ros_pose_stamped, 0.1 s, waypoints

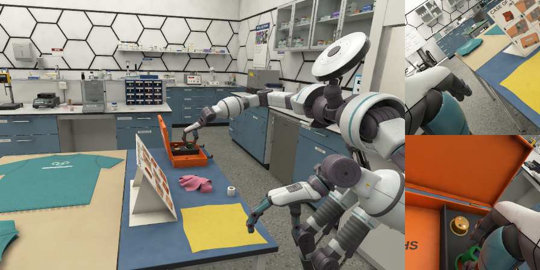R 690 -660 871, 1 0 -100, 89 -45 1, 20, tips 21 38 152, 30 79 154, 6 79 154. L 590 442 970, 18 -3 -98, -97 14 -18, 119, tips 22 14 152, 30 -130 154, 6 -130 154. Base. Camera 931 1057 1445, -18 -94 -28, -98 18 3
right_pose: {position: {x: 0.6898, y: -0.6597, z: 0.8706}, orientation: {x: 0.851, y: 0.526, z: 0.004, w: 0.003}}
right_gripper: {position: 0.0203}
right_thumb: {thumb_x: 0.0212, thumb_y: 0.0383, thumb_z: 0.1523}
right_index: {index_x: 0.0299, index_y: 0.0790, index_z: 0.1542}
right_middle: {middle_x: 0.0061, middle_y: 0.0790, middle_z: 0.1536}
left_pose: {position: {x: 0.5895, y: 0.4418, z: 0.9699}, orientation: {x: -0.652, y: 0.753, z: -0.069, w: 0.057}}
left_gripper: {position: 0.1190}
left_thumb: {thumb_x: 0.0216, thumb_y: 0.0136, thumb_z: 0.1519}
left_index: {index_x: 0.0299, index_y: -0.1296, index_z: 0.1536}
left_middle: {middle_x: 0.0058, middle_y: -0.1301, middle_z: 0.1545}
base: {forward: 0.0000, left: 0.0000, turn_left: 0.000}

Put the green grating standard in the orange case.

right_pose: {position: {x: 0.6897, y: -0.6594, z: 0.8706}, orientation: {x: 0.849, y: 0.528, z: 0.006, w: 0.000}}
right_gripper: {position: 0.0054}
right_thumb: {thumb_x: 0.0233, thumb_y: 0.0578, thumb_z: 0.1461}
right_index: {index_x: 0.0292, index_y: 0.0642, index_z: 0.1492}
right_middle: {middle_x: 0.0066, middle_y: 0.0729, middle_z: 0.1515}
left_pose: {position: {x: 0.5896, y: 0.4419, z: 0.9697}, orientation: {x: -0.651, y: 0.754, z: -0.067, w: 0.058}}
